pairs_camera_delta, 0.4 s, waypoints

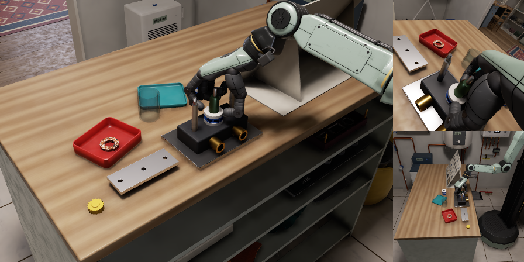R 39 -40 954, -10 89 45, -92 -26 30, 27, tips 22 24 129, 22 89 130, 8 52 88, -13 49 79. Camera 628, 2 -78 -62

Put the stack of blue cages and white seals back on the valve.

position x=+0 y=-14 z=-11 rotation rx=+0.1 ry=+0.6 rz=+0.4 grip=+1 thumb thumb_x=+0 thumb_y=+0 thumb_z=+0 index index_x=+0 index_y=-1 index_z=+0 middle middle_x=+0 middle_y=+0 middle_z=+0 ring ring_x=+0 ring_y=+0 ring_z=+0
